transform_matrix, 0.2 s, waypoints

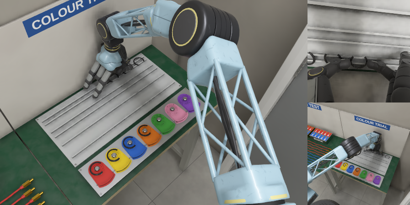R 901 -197 8, 5 3 -100, -17 98 2, 41, tips 0 -33 158, 30 117 163, 0 31 160, -30 116 164. Camera 186 172 951, 44 -38 -81, -58 -81 6
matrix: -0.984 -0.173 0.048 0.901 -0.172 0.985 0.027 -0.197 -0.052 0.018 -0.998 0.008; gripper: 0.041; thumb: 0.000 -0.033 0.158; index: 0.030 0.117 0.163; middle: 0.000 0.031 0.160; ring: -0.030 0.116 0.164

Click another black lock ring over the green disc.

matrix: -0.981 -0.189 0.047 0.897 -0.188 0.982 0.027 -0.197 -0.052 0.018 -0.999 0.027; gripper: 0.026; thumb: 0.000 -0.032 0.158; index: 0.030 0.117 0.164; middle: 0.000 0.028 0.159; ring: -0.030 0.113 0.166
